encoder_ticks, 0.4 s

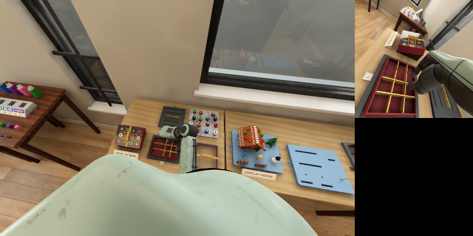R joints -40 0 102 38 -84 -64, 307 371 70, -3 8 -100, -28 96 8, 4, tips 19 40 148, 21 74 150, 8 53 85, -14 50 74. Torso joints 747. Base. Head 44 56. Camera 81 49 915, 40 39 -83, 69 -72 0
1592,2042,3213,2482,1089,1317,4,19,40,148,21,74,150,8,53,85,-14,50,74,747,0,0,2048,2548,2686

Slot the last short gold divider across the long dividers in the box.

1571,2063,3203,2397,1193,1501,5,19,40,148,21,73,150,8,53,89,-14,49,80,747,0,0,2048,2546,2686
